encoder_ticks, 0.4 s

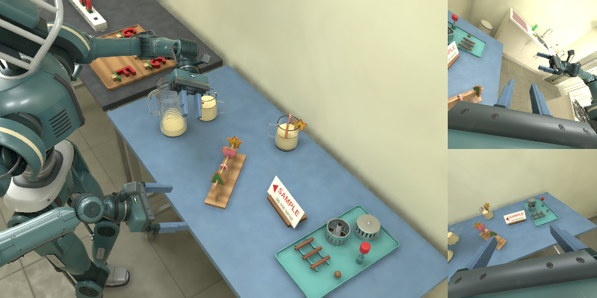R joints 20 96 -23 135 -128 24 43, 462 -270 290, 82 39 -43, 44 -90 1, 110. L joints 59 42 -46 110 -78 54 5, 470 24 330, 18 -91 -37, -80 -35 48, 33. Torso joints 488. Base. Camera 626 -911 1176, -5 69 -72, 100 7 0
2271,3144,1781,3582,595,2325,2543,110,2724,2522,1524,3296,1157,2664,2110,33,488,0,0,2048

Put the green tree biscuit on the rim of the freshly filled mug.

2270,3144,1781,3582,596,2324,2542,110,2865,2398,1384,3217,1002,2754,2324,33,488,0,0,2048
